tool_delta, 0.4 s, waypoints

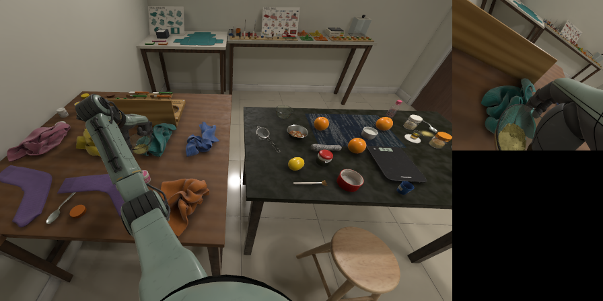R -363 547 621, 1 100 0, 32 0 95, 97, tips 19 -6 149, 31 112 151, 8 110 150, -13 52 67. Base. Head 0 44. Camera 666, 0 70 72, 100 0 0

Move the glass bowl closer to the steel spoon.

R580457520501501495485t500512502i500496501m500492500r500500500
